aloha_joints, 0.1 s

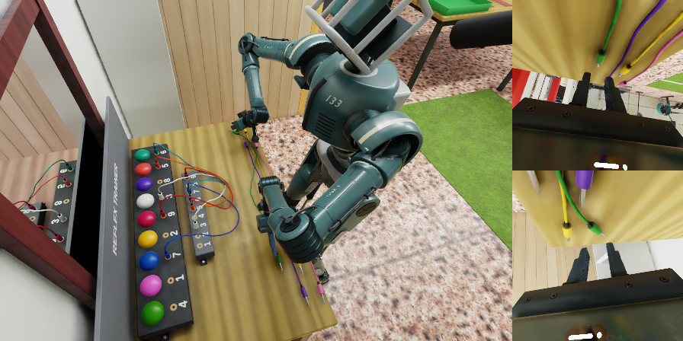R joints 67 63 -120 134 -157 104 -27, 289 -370 56, 29 -64 -71, 92 40 1, 30. L joints 81 28 -125 118 -113 106 7, 306 248 58, 3 70 -71, -100 4 -1, 25. Torso joints 441. Base. Camera 511 611 930, -20 -61 -76, -96 29 2
[1.407, 0.486, -2.173, 2.055, -1.975, 1.842, 0.124, 0.23, 1.177, 1.105, -2.099, 2.330, -2.745, 1.813, -0.468, 0.27, 0.441, 0.000, 0.000, 0.000]

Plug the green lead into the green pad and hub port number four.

[1.377, 0.473, -2.183, 2.007, -1.989, 1.818, 0.112, 0.23, 1.148, 1.083, -2.106, 2.290, -2.763, 1.790, -0.450, 0.27, 0.441, 0.000, 0.000, 0.000]
